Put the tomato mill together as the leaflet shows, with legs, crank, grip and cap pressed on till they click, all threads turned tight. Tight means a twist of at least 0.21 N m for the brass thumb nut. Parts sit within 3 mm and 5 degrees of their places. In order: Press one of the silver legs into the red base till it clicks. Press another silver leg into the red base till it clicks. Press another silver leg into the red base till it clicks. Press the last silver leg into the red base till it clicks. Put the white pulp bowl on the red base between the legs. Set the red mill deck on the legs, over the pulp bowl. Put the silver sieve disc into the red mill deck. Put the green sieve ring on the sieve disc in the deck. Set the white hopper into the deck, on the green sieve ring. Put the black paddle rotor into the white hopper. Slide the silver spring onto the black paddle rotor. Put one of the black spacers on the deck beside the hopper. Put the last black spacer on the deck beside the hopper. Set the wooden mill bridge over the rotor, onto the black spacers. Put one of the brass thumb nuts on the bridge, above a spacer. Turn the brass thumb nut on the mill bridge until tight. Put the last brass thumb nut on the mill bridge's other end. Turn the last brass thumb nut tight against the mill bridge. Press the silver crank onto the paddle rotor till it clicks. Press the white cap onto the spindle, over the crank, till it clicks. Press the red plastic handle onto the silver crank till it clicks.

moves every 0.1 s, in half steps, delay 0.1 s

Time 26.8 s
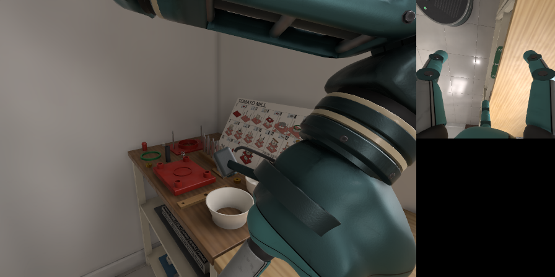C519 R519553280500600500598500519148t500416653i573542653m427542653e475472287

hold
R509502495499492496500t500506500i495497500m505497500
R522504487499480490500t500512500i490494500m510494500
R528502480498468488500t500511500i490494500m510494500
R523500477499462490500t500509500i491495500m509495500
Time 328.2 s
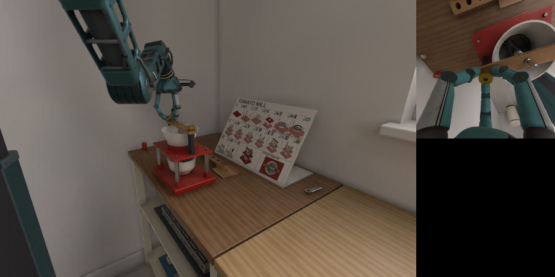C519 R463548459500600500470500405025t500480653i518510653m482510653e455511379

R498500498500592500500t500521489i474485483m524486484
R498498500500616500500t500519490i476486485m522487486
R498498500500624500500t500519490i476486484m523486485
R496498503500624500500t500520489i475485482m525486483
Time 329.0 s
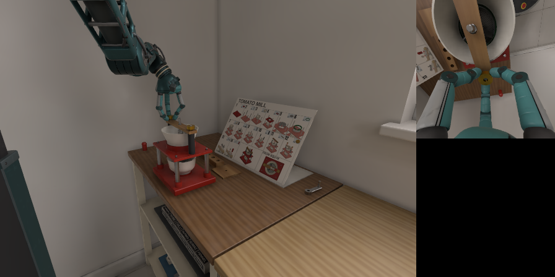C519 R463548458500600500407499537020t500482651i515509652m483510651e450489399

hold
R501496504502506500500
hold
hold
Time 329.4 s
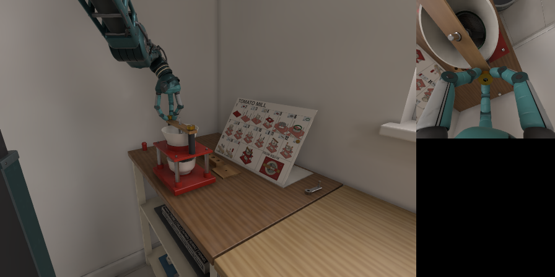C519 R463548458500600500413500549020t500482651i515509652m483510651e450486401

R500496502t500516492i479488487m520489488
R500496502500498500500t500506498i493496497m507496497
Rt500499500i501500500m499500500
R500496502500490500500t500499500
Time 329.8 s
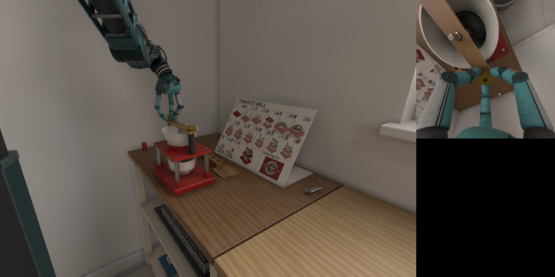C519 R463548458500600500412500548023t500481652i517510652m482510652e450487401

R498498502500452500500t500499499i501501499m499501499
R498500500500408500500t500498499i501501499m498501499
R500502498500384500500t500495499i505503499m495503500
R501500496500380500500t500492500i507504500m494504501
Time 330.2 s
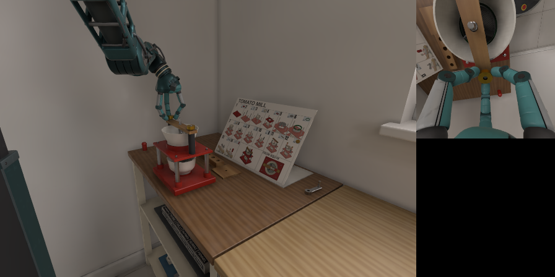C519 R463548459499600500400499494029t500477651i519511652m480512651e449498392

R501500496500378500500
R501500496502378500500t500502501i499499501m501500501
R504500497502378500500t500510501i495497501m507496501
R504500499502388500500t500503499i497498499m504498499
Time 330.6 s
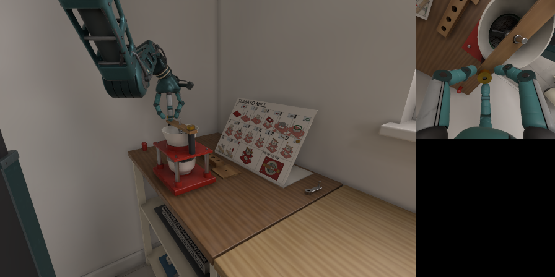C519 R463548458499600500442500418033t500476653i522513653m478513652e453510381

R502500502502430498500t500514493i480489490m520489490
R500500500500474500500t500501500i496498500m503498500
Rt500497501i503502502m497502501
R500498498500510500500t500510495i488493493m515492492
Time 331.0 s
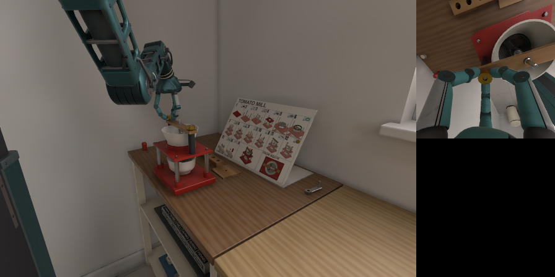C519 R463547458500600500470500405024t500478652i516510651m482510652e455511379

R500502498500550500500t500525486i471483478m531482477
R500502500498592500500t500533479i463478467m539478466
R498498500498616500500
R498498500500622500500i465480470
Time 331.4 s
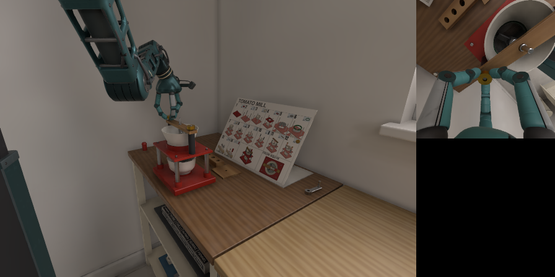C519 R463548458499600500431499427020t500481650i514508649m484510650e453509381

R498498502500622498500t500529481
R498498502500622498500
R498498502500620500500
R500496502500614500500t500523487i472484479m531482477
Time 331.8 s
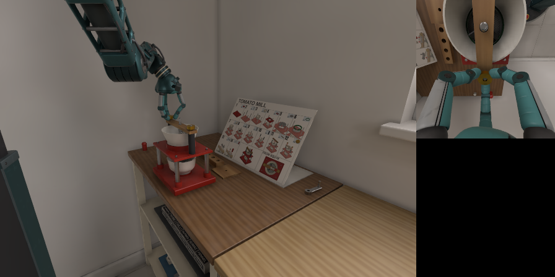C519 R463548458499600501402499519019t500481650i514508649m484509650e449495395

R502496502498572500500t500508496i490494494m512493494
Rt500499500i500500501m500500501
Rt500499500i501500500m499500500
R502498500500490500500t500499500m499501500
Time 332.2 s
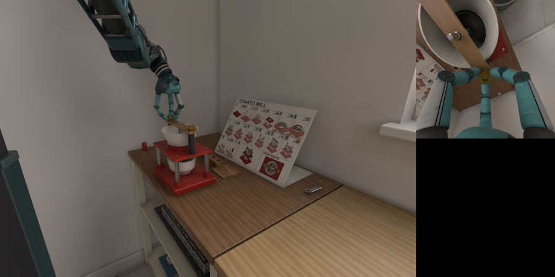C519 R463548458500600501412500548024t500479651i516510651m482510651e450487401

R500500500500450500500t500499499i501500499m499501499
R498500500500408500500t500497500i502501499m497502500
R500500498500386500500t500497500m497502500
R501500496500380500500t500498500m498501500
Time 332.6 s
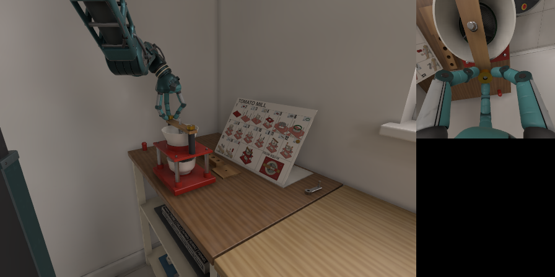C519 R463547459499600501400499505028t500477650i518511650m480511651e449495395

R501500496500378498500t500501500
R502500498500378498500t500498502i502501502m500500501
R502502498500378500500t500504502i501500502m501499501
R504500499500388500500t500501502i500500502m502499501
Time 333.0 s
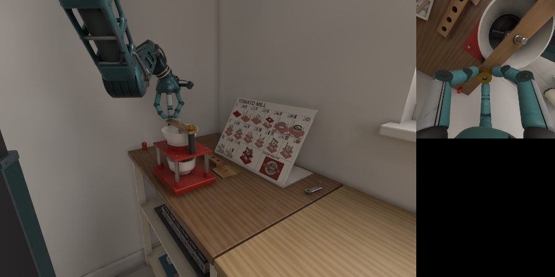C519 R463548458500600500442499418032t500476652i520512651m479512652e453509381

R502500500502430500500t500504501i498499501m503498501
Rt500499500i497498501m503498501
Ri496498500m504498500
R500500498500510500500t500513494i485491492m515491492
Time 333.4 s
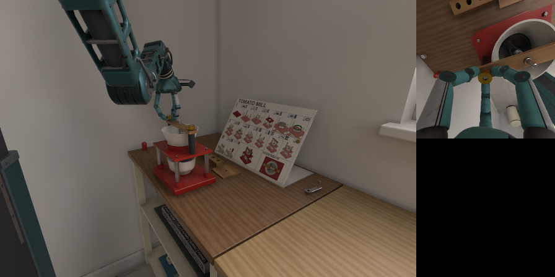C519 R463547458500600501470501405027t500477653i518511653m481511653e455511379

R502500498498550500500t500524488i475485482m526485482
R500500500498592500500t500527486i472484478m530483477
R500498500500616500500i473484480m529484479
R500498500500620500500t500527484i469482475m532482475
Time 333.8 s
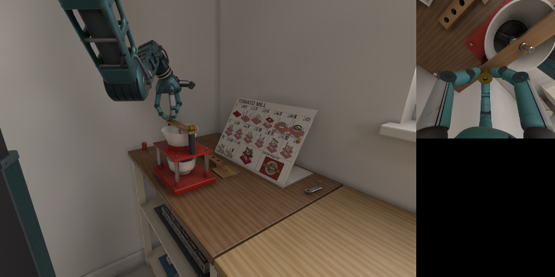C519 R463548458499600500424499436020t500481651i515509651m484509651e452508383

R500498500500620500500t500530481i465480470m535480470
R498498500500622500500t500533478i463479466m538479466
R500498502500622500500i462479466
R500496502500614500500t500525485i469483476m530483476
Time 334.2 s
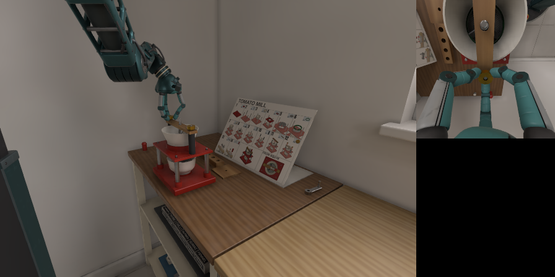C519 R463548458499600500402499519019t500482651i516509651m485509651e449494396

R502496500500572498500t500509496i488493494m511494494
Rt500499500i500500501m499500500
Rt500499500i501500500
R500498500500490502500t500499500i501501500m499501500
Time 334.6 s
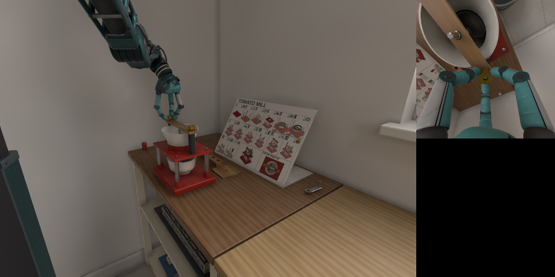C519 R463548458500600500413500549024t500479652i517510652m483510652e450486401

R500500500500450502500t500498499i501501499m499501499
R498500500500408500500t500494500i505503500m495503500
R499502496500384500500t500493501i507504500m493504501
R501500496500380500500
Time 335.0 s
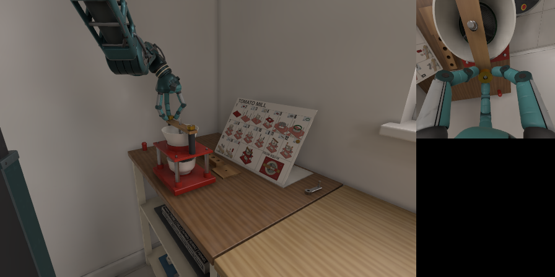C519 R463548459499600500400499505031t500475651i520512652m480512651e449494396

R501500496502378498500
R502500498502380500500t500502501i498499501m502499501
R502500498500380500500t500508500i492496500m507496500
R504500499500388500500t500504499i496498499m505497499
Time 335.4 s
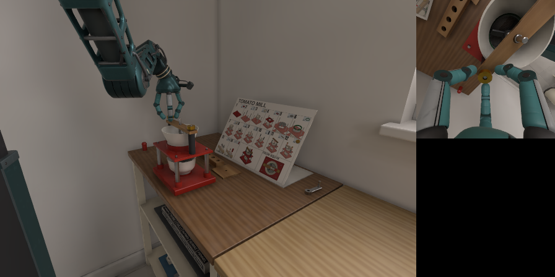C519 R463548458499600500433499426038t500473653i524514652m477513653e452508383

R502500500502428500500t500516493i481489490m520489490
R502500500502474500500t500504500i497498500m503498500
Rt500498502i502501502m499501501
R500498500500510500500t500511495i485492493m517490491
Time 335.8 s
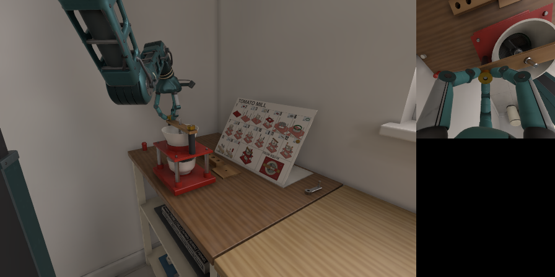C519 R463547458500600501470500405025t500479652i518510652m482510652e455511379

R500502498498550500500t500525485i469482477m533481475
R500502500498592500500t500526484i469482476m533481474
R500500500500616500500t500522487i474485481m528484479
R500498500500620500500t500525485i471483478m531482476
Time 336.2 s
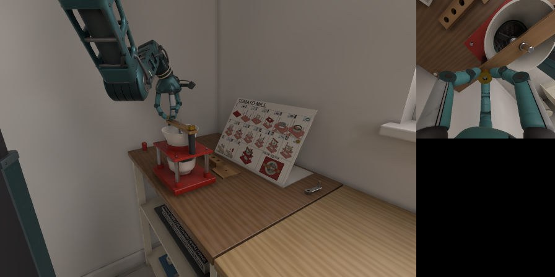C519 R463548458499600500424499435020t500481651i515509650m485509651e452508383

R500498502500622500500t500528482i468481473m534480471
R500498502500622498500t500531479i465480469m537479467
R500498502500622500500
R502498502500612500500
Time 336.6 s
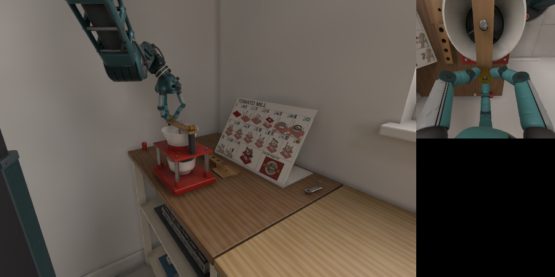C519 R463548458500600501402499519019t500481650i515509650m485509650e449494396

R502496500500572500500
R502496498500528498500
hold
hold
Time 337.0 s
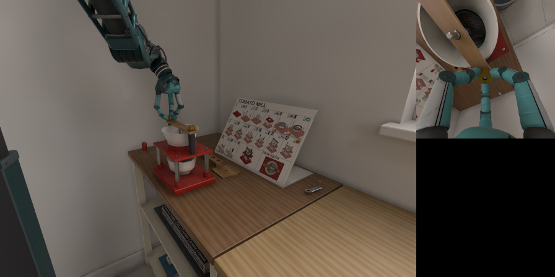C519 R463548458501600500413500549019t500481650i515509650m485509650e450487401

R502498500t500524486i472483479m529483478
R500498500500498502500t500509496i489494494m511493494
Rt500499500i500500501m500500501
R502498500500490500500t500499500i501500500m499500500
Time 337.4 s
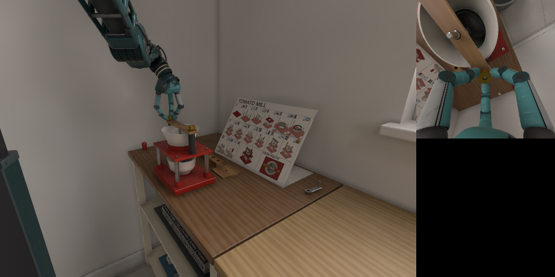C519 R463548459500600500412500548022t500479651i516509651m484509651e450486401

R500500500500450500500t500499500i501501500m499501500
R500502498500408500500t500498500i501500499m499501499
R499502496500386500500t500495500i504502499m494503500
R501500496500380500500t500493501i506504501m493504501
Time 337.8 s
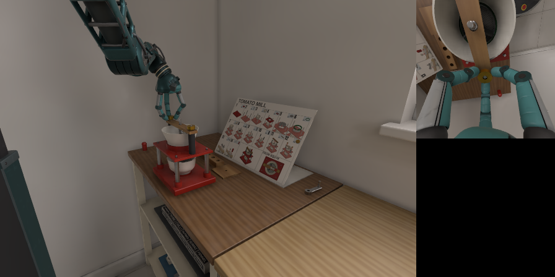C519 R463548459499600500400499494028t500476651i519511651m482510651e449499392

R502500498500378500500t500494501i506504501m494504501
R502500498500378500500t500501501i501500502m501500501
R502500498502380500500t500509501i494497501
R504500497502388500500t500510500i492495500
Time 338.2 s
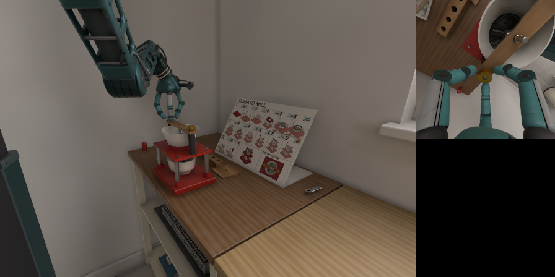C519 R463548458499600499433499426037t500473652i523513652m478513652e452507383

R502500500502428500500t500505500i496497500m504498500
Rt500501500i497498500m504498500
Ri501500500m504498500
R500500500500510500500t500510496i487493494m511494495
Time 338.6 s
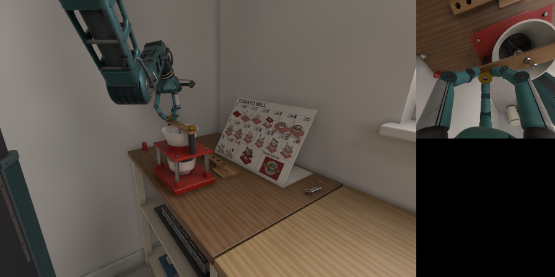C519 R463547458500600500470500405025t500479653i518510653m482511652e455511379

R500500500498550500500t500519490i477487486m521488487
R500500500498592500500t500521489i474485483m523486484
R498500500500616500500t500519490i478487486m521488486
R498498500500620498500t500520489i476486484m522487485
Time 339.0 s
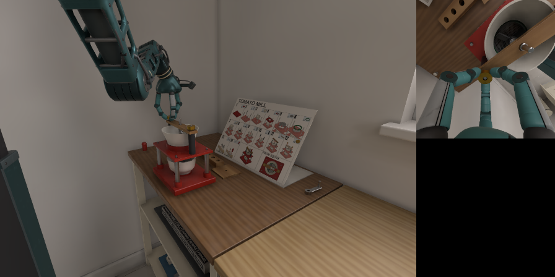C519 R463548458499600500424499435020t500481652i516509651m484509651e452508383

R498498502500622498500t500523488i474485482m525486483
R498498502500622500500t500525486i471483479m527484480
R500498502500622500500
R500498502500612500500t500519490i478487486m521488487
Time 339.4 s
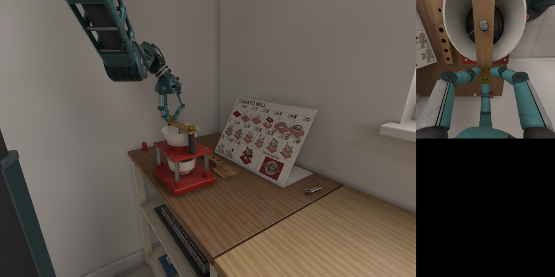C519 R463548458500600500400500508020t500481652i515509651m484509651e449498392

R500498502500572500500t500507497i492495496m508496496
Rt500499500i501500500m499500500
Rt500499500i501501500m499501500
R500498500500490500500t500499500i501501500m499501500
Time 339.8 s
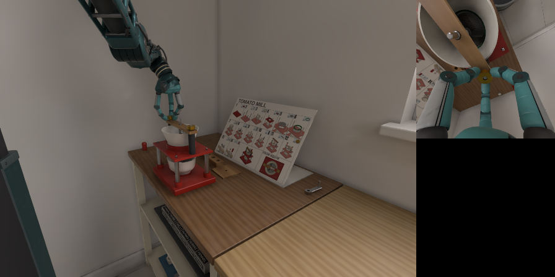C519 R463548458500600500413500549024t500479652i517510652m483510651e450486401

R500500500500450500500t500498500i501501500m499501500
R500500500500408500500t500494500i505503500m495503500
R499502496500384500500t500492500i508504500m494504501
R501500496500378500500m494503501
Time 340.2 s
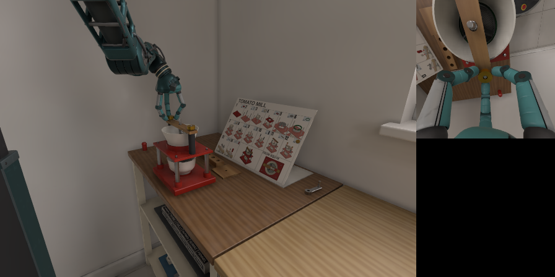C519 R463548459500600500400500506032t500475652i520512652m480512651e449494396

R501500496500378500500t500497500i504502500
R502500498502380500500t500504500i497498500m502499500
R502500498502378500500t500510500i491495500m504498500
R504500499502386500500t500511500i491495500
